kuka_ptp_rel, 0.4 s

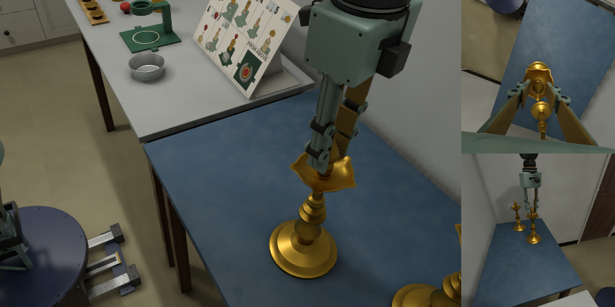R joints -48 49 78 0 53 33, 645 686 296, 0 0 -100, -26 97 0, 43. Torso joints 235. Camera 970 332 730, -63 34 -70, 46 89 2

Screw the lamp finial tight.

PTP_REL {A1 0.06, A2 0.00, A3 0.03, A4 0.22, A5 -0.02, A6 -35.92}
